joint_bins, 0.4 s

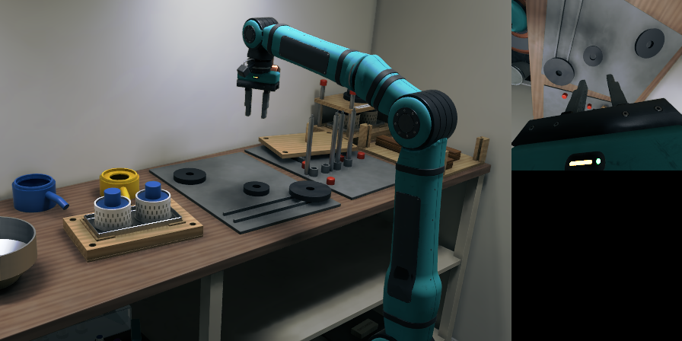R joints -18 0 84 1 96 59, 619 183 251, 0 1 -100, 66 75 0, 36. Base. Camera -971 903 749, 85 -39 -36, -40 -92 6

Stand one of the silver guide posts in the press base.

161 132 119 128 132 95 84 128 128 128
